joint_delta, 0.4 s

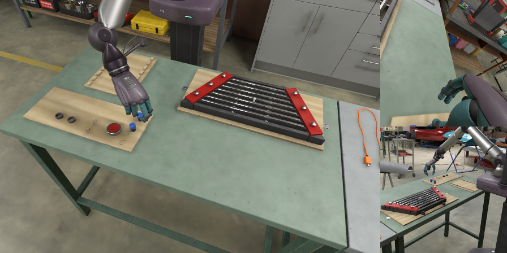R joints -7 54 -11 75 -122 -47 82, 657 108 958, -1 -2 -100, 50 87 -2, 35, tips 15 22 124, 23 72 126, 6 72 125, -10 41 66, -21 39 59. Torso joints 762. Base. Camera 1105 404 1525, -61 -18 -77, -33 94 4

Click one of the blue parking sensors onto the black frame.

R536537496463503478474500t500500500i500500500m500500500r500500500l500500500
